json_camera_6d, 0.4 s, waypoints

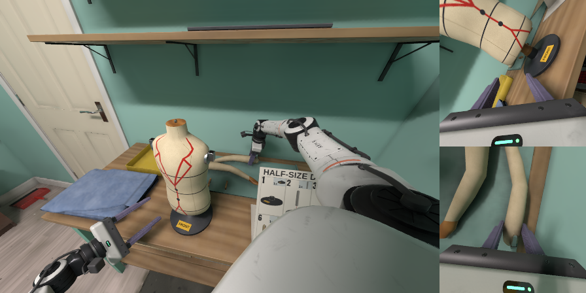R 188 81 900, -9 70 71, 20 -68 70, 49. L -259 241 559, 55 -33 77, 43 90 7, 75. Base. Head -47 33. Camera 594, 0 -84 -55
{"right": {"position": [0.188, 0.081, 0.900], "rotation": [-0.977, -0.200, 0.078, 0.196, -0.682, 0.704], "gripper": 0.049}, "left": {"position": [-0.259, 0.241, 0.559], "rotation": [0.714, -0.296, -0.635, 0.434, 0.898, 0.070], "gripper": 0.075}, "base": [0.000, 0.000, 0.000], "head": [-0.819, 0.581]}

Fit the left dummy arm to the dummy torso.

{"right": {"position": [0.172, 0.056, 0.872], "rotation": [-0.959, -0.253, 0.127, 0.266, -0.652, 0.710], "gripper": 0.039}, "left": {"position": [-0.259, 0.242, 0.559], "rotation": [0.714, -0.296, -0.635, 0.434, 0.898, 0.070], "gripper": 0.075}, "base": [0.000, 0.000, 0.000], "head": [-0.819, 0.581]}
